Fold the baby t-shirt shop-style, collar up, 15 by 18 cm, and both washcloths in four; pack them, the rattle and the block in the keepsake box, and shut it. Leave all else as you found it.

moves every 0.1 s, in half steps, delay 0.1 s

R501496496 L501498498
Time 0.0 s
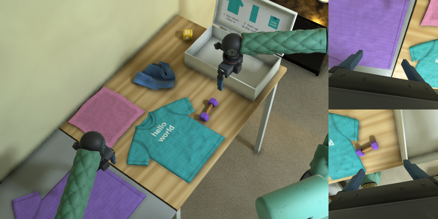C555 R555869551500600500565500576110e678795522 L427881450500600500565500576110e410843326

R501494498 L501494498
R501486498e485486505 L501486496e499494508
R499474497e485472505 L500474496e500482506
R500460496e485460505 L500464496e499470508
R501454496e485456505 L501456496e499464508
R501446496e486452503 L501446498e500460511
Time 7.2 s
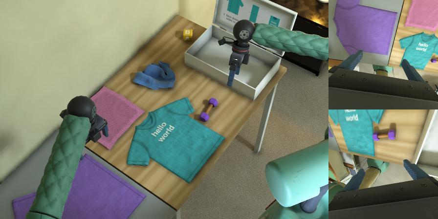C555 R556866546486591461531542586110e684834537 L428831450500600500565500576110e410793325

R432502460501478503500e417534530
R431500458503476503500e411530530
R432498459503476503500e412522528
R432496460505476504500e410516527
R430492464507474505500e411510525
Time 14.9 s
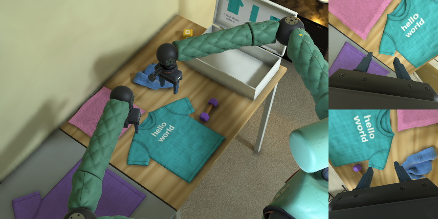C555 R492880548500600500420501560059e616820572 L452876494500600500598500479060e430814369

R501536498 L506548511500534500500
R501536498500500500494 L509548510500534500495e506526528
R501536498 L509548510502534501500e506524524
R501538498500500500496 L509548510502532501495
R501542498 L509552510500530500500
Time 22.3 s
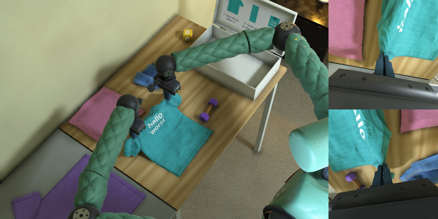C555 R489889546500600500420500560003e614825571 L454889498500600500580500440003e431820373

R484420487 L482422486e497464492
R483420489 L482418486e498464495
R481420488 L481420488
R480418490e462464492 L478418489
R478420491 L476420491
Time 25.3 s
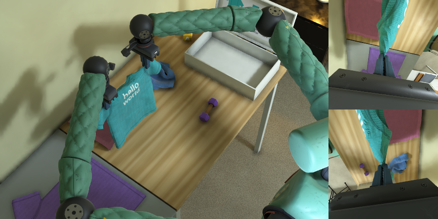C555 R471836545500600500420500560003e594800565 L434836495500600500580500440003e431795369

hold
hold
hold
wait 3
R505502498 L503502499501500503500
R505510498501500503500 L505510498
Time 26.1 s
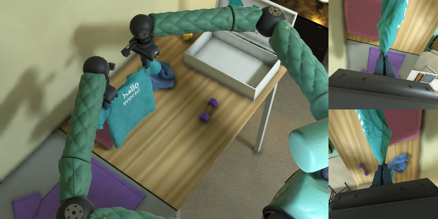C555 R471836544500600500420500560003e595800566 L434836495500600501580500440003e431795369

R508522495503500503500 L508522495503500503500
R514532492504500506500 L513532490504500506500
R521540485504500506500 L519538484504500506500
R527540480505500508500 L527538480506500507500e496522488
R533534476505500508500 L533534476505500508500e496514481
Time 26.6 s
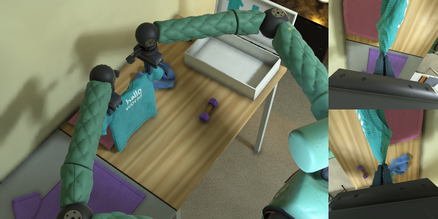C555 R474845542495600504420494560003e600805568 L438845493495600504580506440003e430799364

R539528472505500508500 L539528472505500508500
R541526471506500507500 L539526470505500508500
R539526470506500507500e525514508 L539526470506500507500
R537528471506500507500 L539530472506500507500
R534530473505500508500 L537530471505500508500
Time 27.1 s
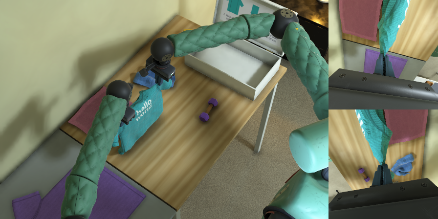C555 R485854534487599510421484559003e610809571 L449854485487599510579516441003e429802356

R536532473505500508500 L534532473505500508500
R536534473506500507500 L536532473505500508500
R538534474506500507500 L536534473506500507500
R536534473506500507500 L536534473506500507500
R534532473505500508500 L536534473506500507500e500516494
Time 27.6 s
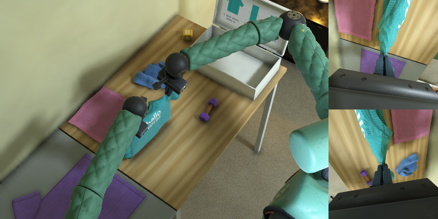C555 R493863528481597515423476559003e618814573 L457863479481597515577524442003e429807350

R534534474506500507500 L534534473505500508500
R535536475506500507500 L534536473503500508500
R535536475506500507500 L534536474504500506500
R535536475506500507500 L534536474506500507500
R533534476504500506500 L534534474506500507500
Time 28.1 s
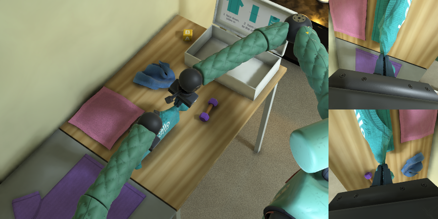C555 R502873521475595520424468557003e625819574 L465873472475595519576532443003e429811346

R534536474504500506500e516518502 L534534474504500506500
R534536474506500507500 L534536474503500508500e499522497
R534534474505500508500 L534536474505500508500e501524498
R534534474505500508500e518530498 L534534474505500508500e499524497
R534536473506500507500 L534536473506500507500e501530496
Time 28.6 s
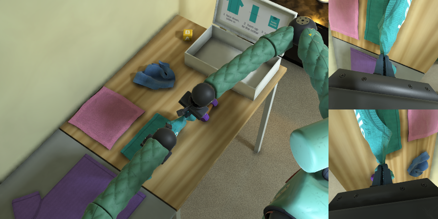C555 R511883515469592524427461556003e631824574 L474882466469592524573539445003e429816345

R535538475506500507500 L534538474506500507500e502528501
R533534476506500507500 L532536474505500508500
R534538474505500508500 L534536474505500508500
R534536474505500508500 L534536474505500508500
R534538474506500507500 L534538474506500507500
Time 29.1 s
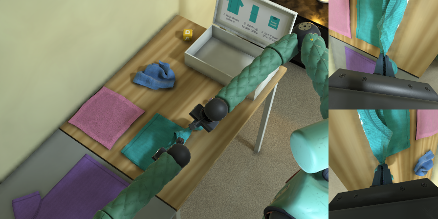C555 R519893508462588528430453553003e635832573 L483893459463588529570547447003e429824344

R534536474508500507500 L534538474506500507500
R531538476508500507500 L531538476505498508500
R533540476506500507500 L531540476505500508500
R530540477506500507500 L530538477505500508500e505532510
R530538479504500506500 L528536479504500506500
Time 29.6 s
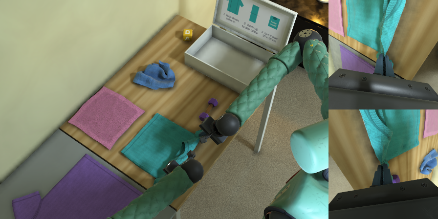C555 R527904502457584533433446551003e639840572 L491904453457584533567554449003e431833345

R524530483504500506500 L524530482504500506500
R518522488502500505500e507512498 L516524487
R510512491e501506498 L510514491
R504504495502500501500 L504504495502500501500
hold
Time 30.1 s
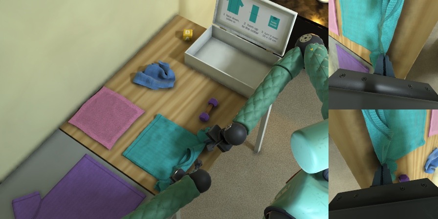C555 R531910499454582535435443549003e640844571 L494909451455582535565557451003e431838346

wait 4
L499498497
hold
hold
R501498498
hold
R501498498500500500520 L501498498500500500521
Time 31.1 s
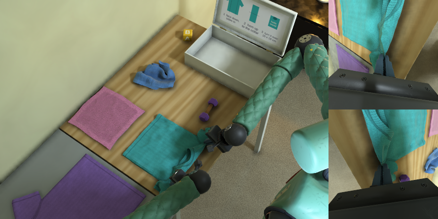C555 R531910499454582535435443549003e640844571 L494909450455582535565557451003e431838346

R501498498497500497500 L503498497497500497500
R503498497495500492500 L503498497492500493500
R503498497492500488500 L503498497492500488500
R504498495490500487500 L503500497491500486500
R504500495489500485500 L504500495491500486500
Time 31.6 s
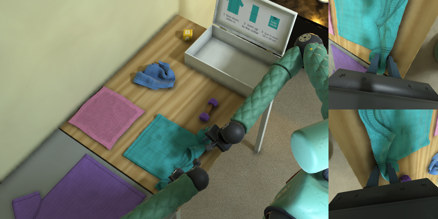C555 R531910499461587530430451552023e639843571 L495910450461587530570549448024e431837345

R503500497489500485500 L506500496490500487500
R503498497490500487500 L505498498490500487500
R504498495491500490500 L504498500492500488500
R503498497496500494500
L501498496
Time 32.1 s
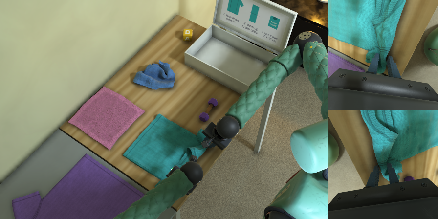C555 R532910499470593523426462556023e638841572 L495910450470593523574538444024e431835344

hold
hold
R501500498496500494503 L503500499496500494500
R501504498492500488505 L503504499490500487504e498490506
R501506498486500482500 L501506498484500481500
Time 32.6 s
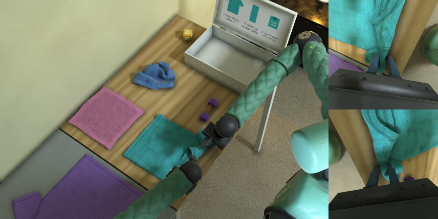C555 R532911499474594520425467557028e637841572 L496911449474594520575533443025e431834344

R503506497482500476504e480484503 L501508496482500476507
R506504496479500472500 L503506497479500472500
R507502492480500473506 L508502495480500475506
R514502486485500479500 L517500489486500480500
R520500482492500488505 L525500484492500488505
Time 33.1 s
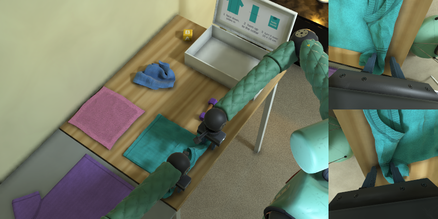C555 R533913497496600504420494560038e633838572 L497913448495600504580506440038e431833344

R524498477496500494500 L528498483494500493500
R525498475496500494500 L530498484496500494503
R523500475 L531498486
R519500473497500497504 L532500489499500497500
R516498470 L533498493
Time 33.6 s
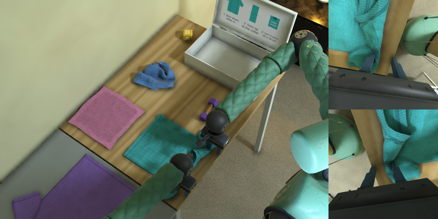C555 R539913491500600500420500560048e633840572 L505913445500600501580501440046e431835346

R512496468 L533498498498500499503e501506526
R508498469 L532498500e500504528
R508498469 L532498500500500500500
R509498467 L533498498
R510498468500500500503 L533498498
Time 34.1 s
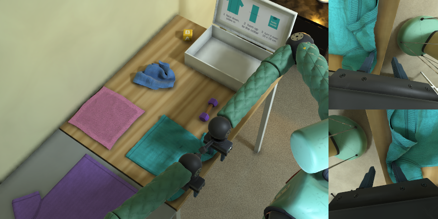C555 R541913483500600500420500560048e629842571 L513913445500600500580500440049e431837352

R510498468 L533498498
R510498468 L535498499
R512498468 L534496496
R513492471 L530492495
R514470480e487488499 L523470492
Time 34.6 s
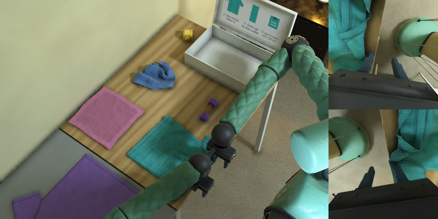C555 R544913475500600500420500560051e625845570 L521912444500600500580500440049e432839358

R513446488e495470507 L513448488
R511434498 L504434484
R511438504 L499438487
R509452505 L497452490
R507468505 L498468495
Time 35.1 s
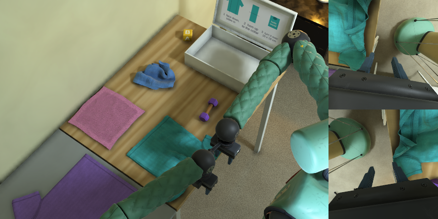C555 R547899475500600500420500560051e626837571 L522898441500600500580500440049e431832357

L500486496
hold
R501498498 L501498498
hold
R501496498 L500496500e498492499
R493494506 L491494507
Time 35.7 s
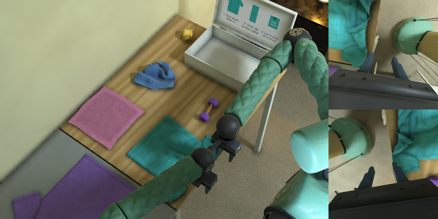C555 R547897475500600500420500560051e627836572 L522897441500600500580500440049e430831357

R483492517500502500496 L477492515500502500497
R465488534 L457488528
R450486547502504501494 L436486542500502500500
R442486555 L427486549502504501500
R436486559500504500500e494482504 L422488551502504501496
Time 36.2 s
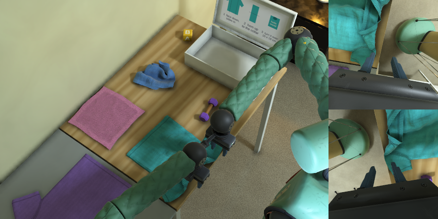C555 R539895483500600500421500562045e627833572 L511895448501600500579500438046e430827354

R436490561500504500500e490484503 L421490553500504500500
R436492561499504502496e486490499 L421492553500504500500
R438494560501504503500 L423494554501504503500
R437496561502504501500 L424496552501504503496e499492513
R432498564 L421498553e500492517
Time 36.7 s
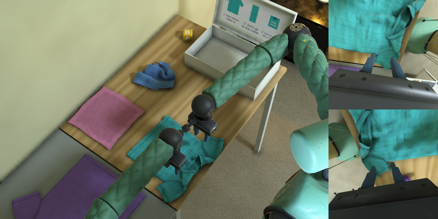C555 R520894501500600500424500565041e623830572 L488893464500600500576500435038e429823354

R432500564500502500496 L421500553e500494522
R433506562 L423506554
R433510562 L425510555500500500497
R435516563e461504491 L426516553
R435520563 L425520550
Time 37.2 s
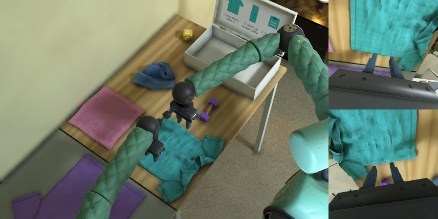C555 R504896517501600500424501565037e616830571 L470895477501600500576499435035e430823359

R437522557 L430522548
R441522552501500503497 L435524546e506516539
R457518539 L453518533e506512534
R472512528 L470510523e504506527
R489504511 L488504508e504508519
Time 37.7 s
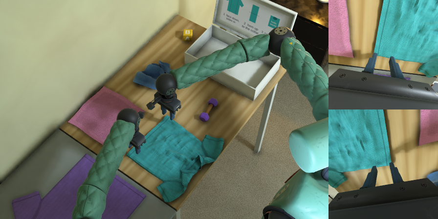C555 R489902531500600500424500565034e609832569 L453901489501600500576499435035e431825366

hold
L503496499
R501498498
hold
hold
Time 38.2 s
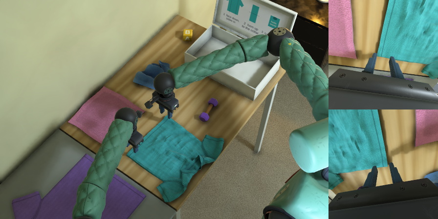C555 R488902531500600500424500565034e608832569 L452902489500600500576500435035e431825366

hold
hold
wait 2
R503506497 L501506496
R506516496 L504516495
R508530495 L504530495
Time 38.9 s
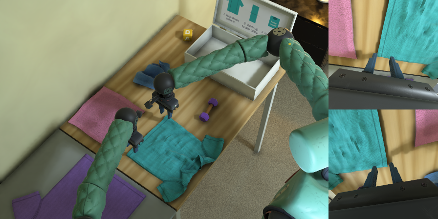C555 R488903531500600500424500565034e609833569 L452903489500600500576500435035e431826366

R508536495 L504536495
R506534496 L503534497
R501524498 L503524497
R501518498 L503518499
R503516499 L501516498
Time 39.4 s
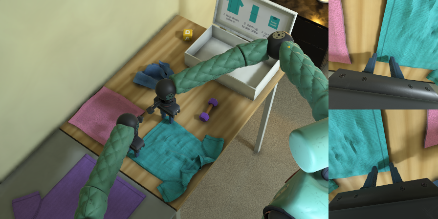C555 R489912531500600500424500565034e609837568 L453911489500600500576500435035e431830366

R503510499 L501512498
R501508498 L503508499502500501497
hold
hold
R501502498500500500493 L501500498498500499495
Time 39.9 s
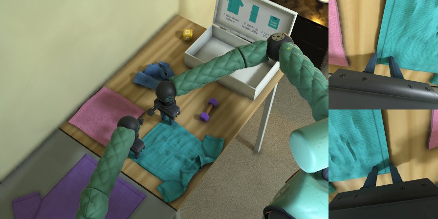C555 R489914531500600500424500565034e609838568 L453914489500600501576501435033e432832366

hold
hold
R503502499
R503502499500500500494 L501500498500500500493
hold
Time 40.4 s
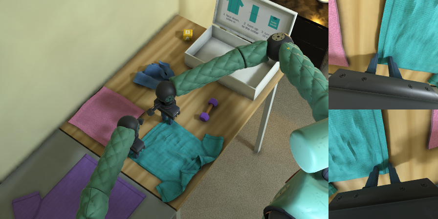C555 R489914531500600500424500565021e609838568 L453914489500600500576500435021e432832367

R503502499500500500493 L501500498500500500494
hold
R503502499501500498493 L503500499500500500492
R503502499501500498493 L503500499500500500492
R501502498500500500500 L501500498500500500495
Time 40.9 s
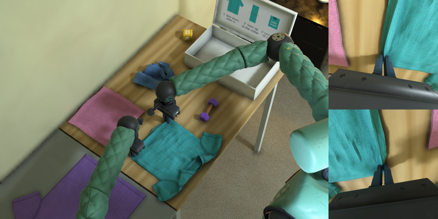C555 R489914531500600500424500565006e608838568 L453914489500600500576500435005e432832367

hold
R503502499500500500495
hold
hold
hold
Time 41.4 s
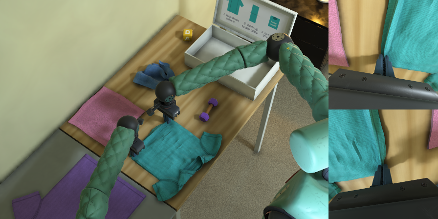C555 R489914531500600500424500565003e608838568 L453914489500600500576500435003e432832366

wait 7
R505494498 L503492497
R506482496e494492500 L507480494
R510458491e497482503 L512456492
R516434487500498500500e500474504 L516434487e496474500
R522420483e506472507 L522420483500498500500e495466496
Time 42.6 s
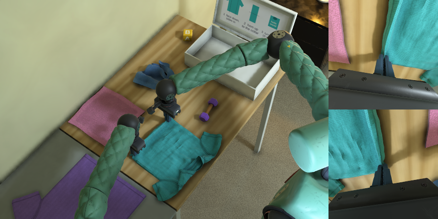C555 R491907529500600500424500565003e610834569 L454906487500600500576500435003e431828365

R524412482500498500500e506468507 L528412479e496464494
R528412479e508468507 L530412477500498500500e497468490
R530414479500498500500e509468505 L531414476e497468492
R532414478500496500500e510468506 L535414475500496500500e498468493
R535416477e510468506 L538416474e500470494
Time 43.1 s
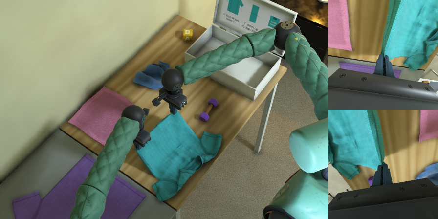C555 R498884524499600501423499563003e615823572 L462884482500600501577501437003e429817360

R537418476 L541420471498498499500
R540418475501498498500 L545418468498498499500
R542422474499496497500 L547422467
R543424472 L549424468500498500500
R544428470500498500500 L550428466500496500500e500464494
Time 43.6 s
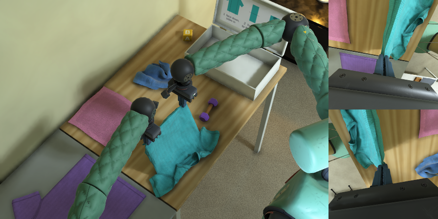C555 R508864518500600500421500562003e621815573 L474864474500600500579501438003e429809356

R547426467500498500500 L553428463
R552432466e518470503 L556430462e502484501
R552434465500498500500 L556434460498498499500e501478498
R554436461 L558438456e502464494
R557440458 L559440454
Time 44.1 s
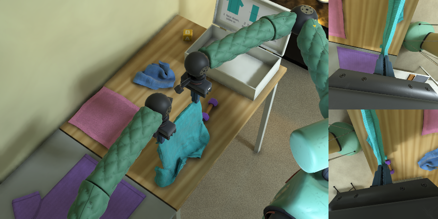C555 R521847509499600501420499561003e628806574 L488846464500600500580501440003e429798353

R561444453 L564442452
R562444451 L564444452
R564450452 L564450452
R566452451e518474498 L565452450
R562456451 L562458451
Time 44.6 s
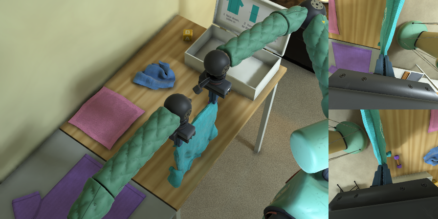C555 R538833497499600501420499561003e634799574 L505833451499600500580501440003e430790351

R559462452 L559462454e503474499
R553468456 L553468458e504476501
R546474464 L546474464e503482503
R537480471 L537482471e501490503
R528484477 L528484477
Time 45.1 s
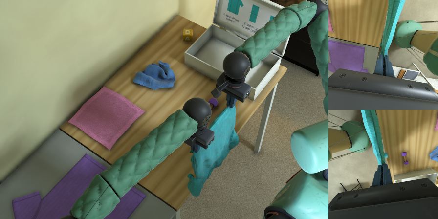C555 R551826487499600501420499561003e638793574 L517826442500600500580500440003e432783352

R520490482 L519488484
R511492487 L511492489
R505494493 L505496493
hold
hold
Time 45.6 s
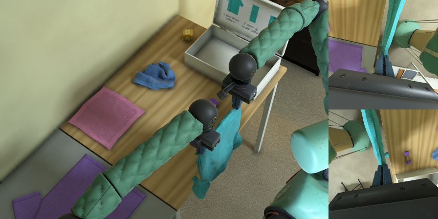C555 R554825485500600500420500561003e638792574 L520824439500600500580500440003e432782352

hold
hold
R501498496
hold
hold
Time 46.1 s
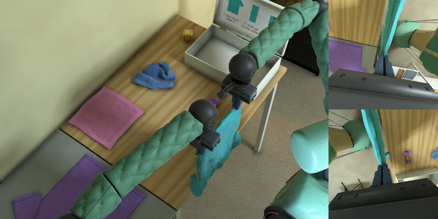C555 R554825485500600500420500561003e638792574 L520824439500600500580500440003e432782352

R501496496
hold
hold
hold
hold
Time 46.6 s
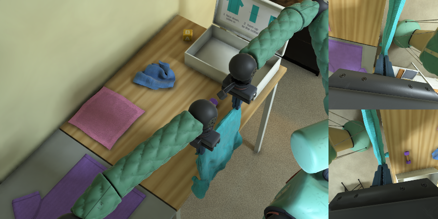C555 R554825484500600500420500561003e638792574 L520824439500600500580500440003e432782352

hold
hold
hold
hold
hold
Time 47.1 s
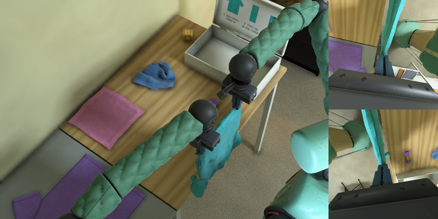C555 R554825484500600500420500561003e638792574 L520824439500600500580500440003e432782352

hold
hold
hold
hold
hold
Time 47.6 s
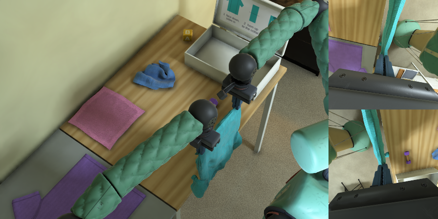C555 R554825485500600500420500561003e638792574 L520824439500600500580500440003e432782352

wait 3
R501498498
R497502501 L497502501
R492510503 L494510504
R483520511 L485520511
R475530516500498500500 L475530516
R468538522 L467538524
R464544527 L464544527
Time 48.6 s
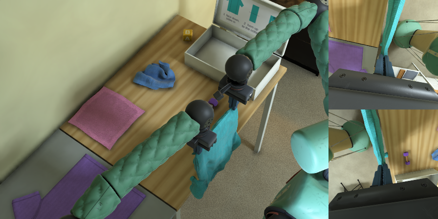C555 R549830488500600500420500560003e637797574 L516830443500600500580500440003e431787352

R463546529 L462544526
R463546529 L462546526502500501500
R465544525e489526502 L464544527e495532496
R462544526 L464546527
R462546526 L462546526
